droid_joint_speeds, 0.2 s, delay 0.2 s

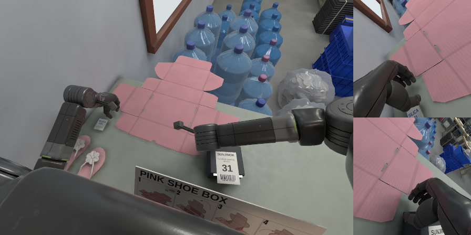R joints 77 11 -117 105 40 -84 120, 367 -12 46, -11 -5 -99, 97 -21 -10, 30, tips 15 24 124, 21 69 125, 4 70 125, -12 70 122, -27 72 109. L joints -2 30 14 103 30 -74 -7, 396 429 45, -10 7 -99, -100 0 10, 30, tips 15 -24 124, 21 -69 125, 4 -70 125, -13 -70 122, -28 -72 109. Torso joints 367. Base. Head 17 56. Camera 60 23 666, 53 16 -83, 29 -96 0

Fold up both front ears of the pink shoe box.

[-0.14, -0.01, 0.02, -0.13, -0.11, 0.04, -0.05, 0.69, 0.000, 0.000, 0.000, 0.000, 0.000, 0.000, 0.000, 0.000, 0.000, 0.000, 0.000, 0.000, 0.000, 0.000, 0.000, -0.02, -0.04, -0.02, -0.10, -0.02, 0.12, -0.04, 0.69, 0.000, 0.000, 0.000, 0.000, 0.000, 0.000, 0.000, 0.000, 0.000, 0.000, 0.000, 0.000, 0.000, 0.000, 0.000, 0.000, 0.000, 0.000, 0.00, 0.00, 0.00]
